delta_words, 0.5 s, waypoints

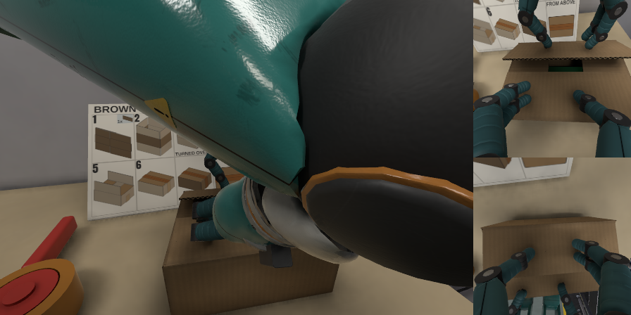R 12 160 316, 7 100 2, 98 -7 17, 58, tips 0 -35 144, 12 38 146, -12 42 147. L 6 176 210, -18 71 68, 98 9 16, 66, tips 0 42 146, 12 -41 147, -12 -41 146. Base. Head 0 20. Camera 300, 0 34 94, 100 0 0

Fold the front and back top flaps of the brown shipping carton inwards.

R left 2 down 19 away 7 tipnear 4 cw 1 tipleft 1 open 13t500488501i500502500 L left 1 down 6 near 2 tipnear 1 tipleft 1 open 1t500501500i500501500m500500500 B500500500
